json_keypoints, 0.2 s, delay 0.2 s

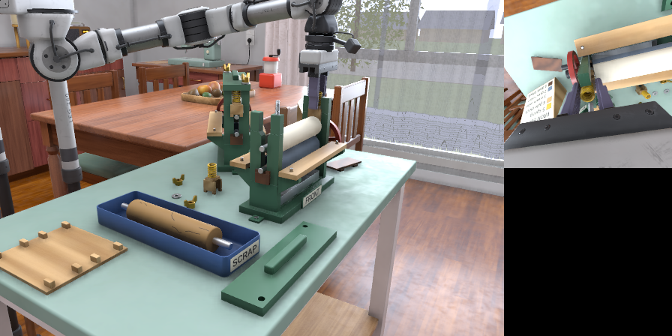R 860 107 1048, 0 0 -100, -29 -96 0, 27. Base. Camera 965 -887 1229, -24 91 -33, 97 26 1
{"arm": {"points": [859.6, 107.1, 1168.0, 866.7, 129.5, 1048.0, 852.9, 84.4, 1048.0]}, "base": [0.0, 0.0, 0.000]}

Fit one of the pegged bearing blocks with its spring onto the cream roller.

{"arm": {"points": [859.7, 107.4, 1158.0, 862.8, 116.7, 1038.0, 856.9, 97.6, 1038.0]}}
